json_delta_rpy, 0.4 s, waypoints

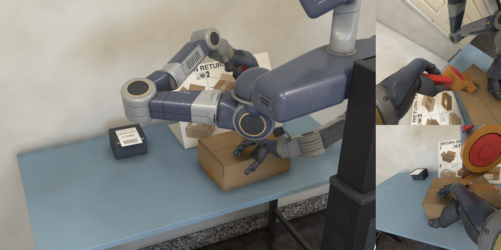R 300 86 116, 27 67 -69, 96 -23 16, 72, tips 15 3 125, 24 90 126, 7 91 125, -10 40 66, -21 39 60. L 407 9 335, 21 -23 -95, 18 96 -19, 16, tips 15 -30 125, 22 -62 125, 4 -60 118, -9 -34 102, -20 -37 55. Base. Camera -808 889 1053, 76 -41 -51, -49 -87 -2

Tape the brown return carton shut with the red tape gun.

{"right": {"position": {"x": 0.6, "y": 0.3, "z": -5.9}, "rotation": {"roll": -0.3, "pitch": 1.2, "yaw": 0.0}, "thumb": {"thumb_x": 0.0, "thumb_y": 0.7, "thumb_z": -0.1}, "index": {"index_x": 0.0, "index_y": -0.2, "index_z": 0.0}, "middle": {"middle_x": -4.1, "middle_y": -1.0, "middle_z": 0.9}, "ring": {"ring_x": -0.1, "ring_y": -0.6, "ring_z": -0.3}, "little": {"little_x": 0.2, "little_y": 0.0, "little_z": 0.1}}, "left": {"position": {"x": 5.6, "y": 64.1, "z": -2.6}, "rotation": {"roll": -2.4, "pitch": 0.2, "yaw": 0.0}, "grip": 0.01, "thumb": {"thumb_x": 1.8, "thumb_y": -32.3, "thumb_z": -13.1}, "index": {"index_x": -1.4, "index_y": 17.1, "index_z": -6.6}, "middle": {"middle_x": 0.8, "middle_y": 14.4, "middle_z": -7.9}, "ring": {"ring_x": 0.0, "ring_y": 0.1, "ring_z": 0.0}, "little": {"little_x": 0.2, "little_y": 0.3, "little_z": 0.4}}, "base": {"forward": 0.2, "left": 0.0, "turn_left": 0.0}}
